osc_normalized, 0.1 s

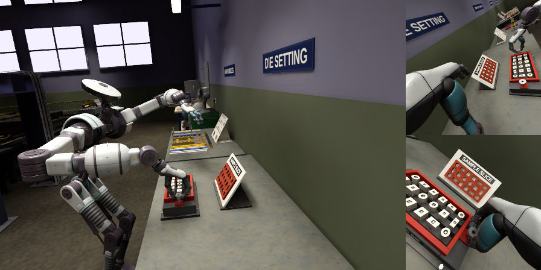R 697 -433 962, 0 1 -100, 91 41 0, 23, tips 22 35 153, 34 79 154, 9 78 154. L 656 149 1187, 15 -13 -98, -75 63 -19, 119, tips 21 37 138, 30 -152 138, 5 -152 139. Base. Camera 1044 -1515 1497, -18 96 -22, 98 17 -8

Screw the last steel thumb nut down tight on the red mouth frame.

[0.000, 0.000, 0.000, 0.002, 0.006, -0.203, 0.86, 0.000, 0.000, 0.000, 0.000, 0.000, 0.000, 0.000, 0.000, 0.000, 0.000, 0.000, 0.000, 0.000, 0.000, 0.000, -1.00, 0.000, 0.000, 0.000, 0.000, 0.000, 0.000, 0.000, 0.000, 0.000, 0.000, 0.000, 0.000]
